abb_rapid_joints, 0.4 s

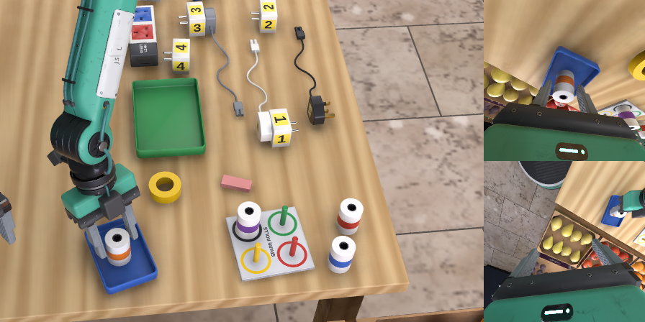R joints 98 10 -85 89 -82 97 -100, 553 59 275, 0 0 -100, 0 100 0, 110. L joints -60 135 26 120 61 -36 78, 541 297 47, 34 -5 -94, 12 99 -1, 51. Torso joints 660. Camera 1129 -111 1169, -39 48 -79, 72 69 6
T_ROB_R: MoveAbsJ [98.4,10.0,-85.1,88.8,-81.9,96.5,-100.4], vmax, fine, tool0;
T_ROB_R: g_MoveTo 110.0;
T_ROB_L: MoveAbsJ [-59.9,134.9,26.0,119.7,60.9,-35.6,78.2], vmax, fine, tool0;
T_ROB_L: g_MoveTo 51.1;
Set_torso [660.4];

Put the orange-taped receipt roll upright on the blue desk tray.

T_ROB_L: MoveAbsJ [-59.5,134.9,25.9,119.8,61.5,-35.5,77.7], vmax, fine, tool0;
T_ROB_L: g_MoveTo 85.5;
